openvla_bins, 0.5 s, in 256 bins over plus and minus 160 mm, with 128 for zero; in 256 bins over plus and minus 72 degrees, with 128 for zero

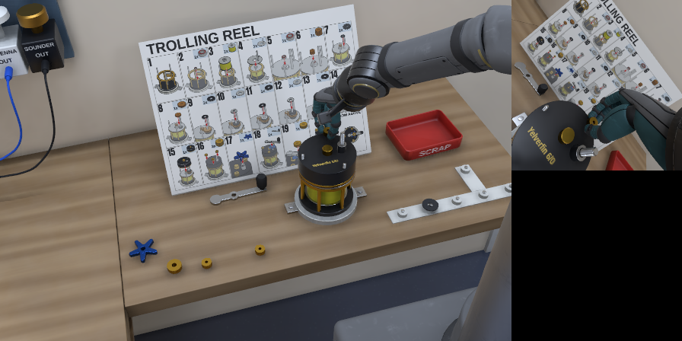R 132 -72 1050, 8 71 70, -41 -62 67, 10, tips 14 29 104, 20 51 105, 5 52 104. Base. Camera 1658, -6 -71 -70

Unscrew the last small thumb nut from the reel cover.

129 126 127 123 65 65 0 127 127 128 128 128 128 128 128 128 128 128 128
